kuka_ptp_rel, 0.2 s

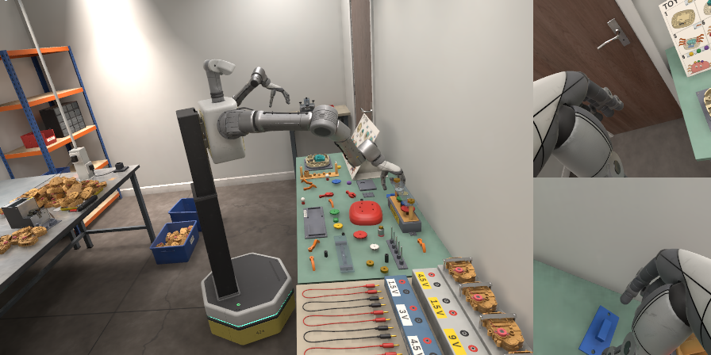R joints 78 57 -118 84 44 -45 115, 751 -416 50, 2 -1 -100, 82 -58 2, 37, tips 13 14 134, 16 87 135, 7 47 80, -11 43 71. L joints 14 74 18 133 74 -97 40, 499 452 378, 0 0 -100, -100 0 0, 104, tips 9 10 133, 25 -112 135, 7 -113 135, -11 -113 131. Torso joints 762. Base. Camera -144 -1706 807, 20 90 -38, 95 -27 -15

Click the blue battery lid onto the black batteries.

R: PTP_REL {A1 -0.14, A2 0.02, A3 0.07, A4 -0.45, A5 0.19, A6 0.33, A7 -0.39}
R: GRIP(37.7)
L: PTP_REL {A1 0.09, A2 0.04, A3 -0.12, A4 0.00, A5 -0.01, A6 0.01, A7 0.06}
